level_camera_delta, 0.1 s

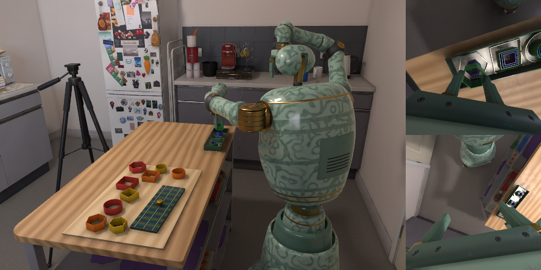R 394 301 1625, 0 100 -1, -89 0 -46, 110. L 86 624 1765, -1 100 0, -69 0 -73, 44. Base. Camera 695, -1 36 93, 100 2 0

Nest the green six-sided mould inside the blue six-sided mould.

R500500500 L501509499500500500494
